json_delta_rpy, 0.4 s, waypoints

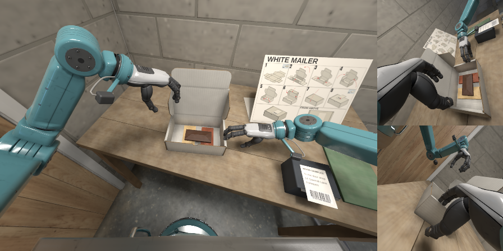R 437 -183 67, 11 49 -86, 16 85 50, 73, tips 15 3 124, 21 91 126, 4 91 125. L 469 72 238, 9 -15 -98, -47 86 -17, 56, tips 15 -11 124, 21 -83 126, 4 -83 125. Base. Head 0 52. Camera 156 0 520, 62 0 -78, 0 -100 0

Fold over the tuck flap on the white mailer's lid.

{"right": {"position": {"x": 0.1, "y": -2.4, "z": -13.0}, "rotation": {"roll": -2.1, "pitch": 1.4, "yaw": -0.5}, "grip": 0.61, "thumb": {"thumb_x": 0.1, "thumb_y": 0.1, "thumb_z": 0.0}, "index": {"index_x": -0.2, "index_y": -0.9, "index_z": 0.2}, "middle": {"middle_x": -0.2, "middle_y": -17.8, "middle_z": -0.8}}, "left": {"position": {"x": 10.9, "y": -13.7, "z": 13.2}, "rotation": {"roll": 0.0, "pitch": 0.4, "yaw": 10.2}, "grip": 0.59, "thumb": {"thumb_x": 0.1, "thumb_y": 0.3, "thumb_z": 0.0}, "index": {"index_x": 0.0, "index_y": 1.0, "index_z": 0.0}, "middle": {"middle_x": 0.0, "middle_y": -0.1, "middle_z": -0.1}}, "base": {"forward": -0.1, "left": 0.1, "turn_left": 0.0}, "head": {"pan": 0.1, "tilt": 0.0}}
